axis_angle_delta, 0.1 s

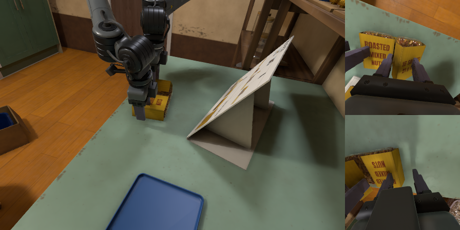R 349 -146 47, -19 13 -97, 81 -54 -23, 54. L 241 -73 81, -4 3 -100, -83 55 5, 53. Base. Camera 825 -298 432, -68 37 -63, 42 90 8

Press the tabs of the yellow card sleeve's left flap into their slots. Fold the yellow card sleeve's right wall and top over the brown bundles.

right position: -0.1 -0.1 -0.3; rotation: -0.69 -0.71 -0.15 0.5; gripper: 5.4
left position: -0.1 0.0 -0.2; rotation: -0.72 -0.70 0.01 0.1
base: 0.0 0.0 0.0
